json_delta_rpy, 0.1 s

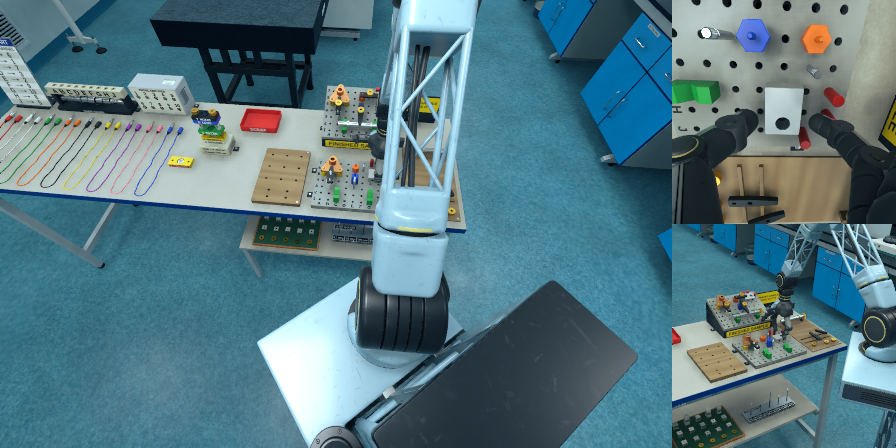R 532 -375 69, 5 -1 -100, 77 -64 4, 53, tips 0 -39 176, 30 122 159, 0 37 178, -30 123 159. Camera -2 165 876, 44 -29 -85, -55 -83 0

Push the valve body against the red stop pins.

{"arm": {"position": {"x": 0.3, "y": 0.4, "z": -0.1}, "grip": 0.34, "thumb": {"thumb_x": 0.0, "thumb_y": 2.2, "thumb_z": 0.0}, "index": {"index_x": 0.0, "index_y": 1.1, "index_z": -0.7}, "middle": {"middle_x": 0.0, "middle_y": -1.9, "middle_z": 0.0}}}
